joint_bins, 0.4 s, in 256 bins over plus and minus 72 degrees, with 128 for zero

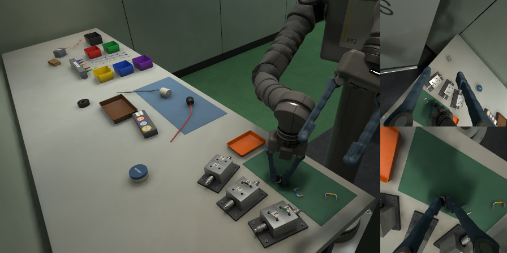R joints 59 0 -54 69 95 -138 73, 591 10 17, 3 -5 -100, -49 87 -6, 14. L joints 78 25 -45 87 89 -122 -70, 719 168 320, 61 -6 -79, 34 -88 33, 70. Camera 1127 309 667, -48 -64 -59, -74 66 -11

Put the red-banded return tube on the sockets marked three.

128 130 131 128 129 130 124 22 128 128 128 128 128 128 128 145
